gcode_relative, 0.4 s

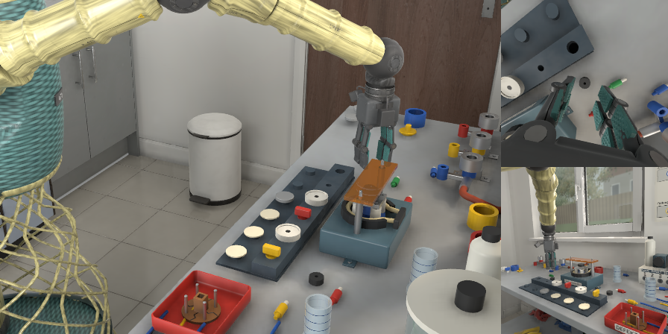R 935 -104 94, 0 0 -100, 95 32 0, 44. Camera 680 -1482 747, -2 90 -45, 100 2 1

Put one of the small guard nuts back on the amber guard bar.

G91 G1 X0.7 Y1.4 Z-45.4 A0.0 B-0.1 C10.5 S43.5
